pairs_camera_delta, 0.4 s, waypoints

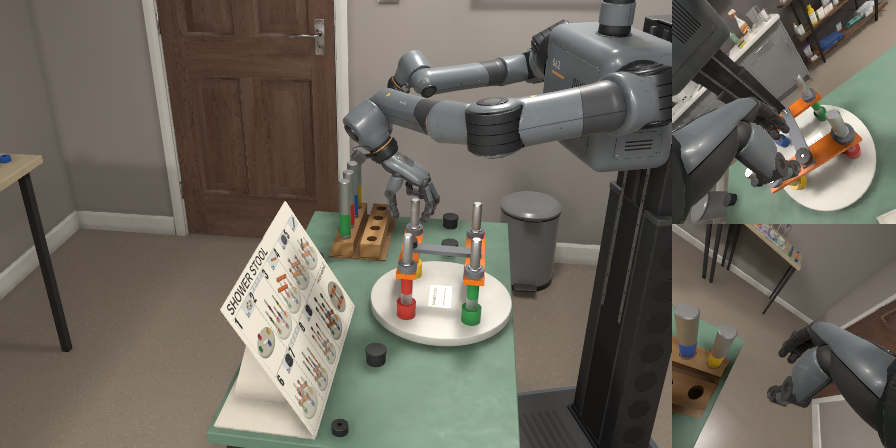R 112 -257 1973, 3 88 47, -93 -15 35, 49, tips 17 14 124, 26 79 124, 6 80 125, -13 41 67. L 161 -24 1515, 2 89 45, -98 -7 18, 46, tips 18 -16 123, 26 -79 125, 6 -79 125, -13 -40 63. Base. Camera 916, -3 -89 -46

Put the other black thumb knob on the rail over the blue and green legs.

R: position x=+0 y=+0 z=-1 rotation rx=+0.1 ry=+0.0 rz=+0.0 grip=-1 thumb thumb_x=+0 thumb_y=+0 thumb_z=+0 index index_x=+0 index_y=+0 index_z=+0 middle middle_x=+0 middle_y=+0 middle_z=+0 ring ring_x=+0 ring_y=+0 ring_z=+0 | L: position x=-8 y=-68 z=-56 rotation rx=-0.5 ry=-21.8 rz=-11.8 grip=+1 thumb thumb_x=-1 thumb_y=+1 thumb_z=+0 index index_x=+0 index_y=+1 index_z=+0 middle middle_x=+0 middle_y=+0 middle_z=+0 ring ring_x=+0 ring_y=+0 ring_z=+4 | base forward=+0 left=+0 turn_left=+0.0
